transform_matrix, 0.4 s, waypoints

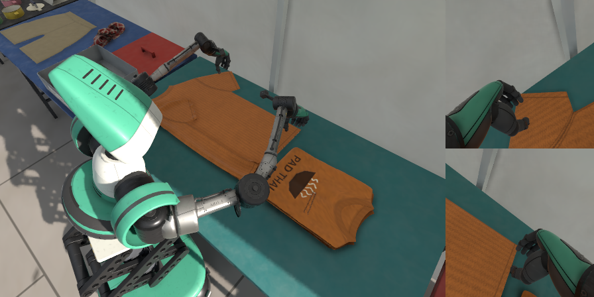R 753 -100 74, -1 -1 -100, 98 19 -1, 34, tips 15 23 124, 21 72 126, 4 72 125, -12 72 122, -27 74 109. L 757 400 74, -1 1 -100, -97 -23 0, 34, tips 15 -22 124, 21 -72 125, 4 -72 125, -13 -72 122, -28 -74 109. Base. Camera 104 -615 902, 33 54 -77, 82 -57 -5
right matrix: -0.191 0.982 -0.011 0.753 0.982 0.191 -0.006 -0.100 -0.004 -0.012 -1.000 0.074; gripper: 0.034; thumb: 0.015 0.023 0.124; index: 0.021 0.072 0.126; middle: 0.004 0.072 0.125; ring: -0.012 0.072 0.122; little: -0.027 0.074 0.109
left matrix: 0.226 -0.974 -0.006 0.757 -0.974 -0.226 0.005 0.400 -0.006 0.004 -1.000 0.074; gripper: 0.034; thumb: 0.015 -0.022 0.124; index: 0.021 -0.072 0.125; middle: 0.004 -0.072 0.125; ring: -0.013 -0.072 0.122; little: -0.028 -0.074 0.109
base: 0.000 0.000 0.000

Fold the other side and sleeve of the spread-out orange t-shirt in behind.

right matrix: -0.210 0.978 0.001 0.789 0.978 0.210 -0.002 -0.081 -0.002 0.001 -1.000 0.053; thumb: 0.015 0.022 0.125; ring: -0.012 0.073 0.122
left matrix: 0.228 -0.974 0.000 0.776 -0.974 -0.228 0.008 0.414 -0.008 -0.001 -1.000 0.053; gripper: 0.035; middle: 0.004 -0.073 0.125
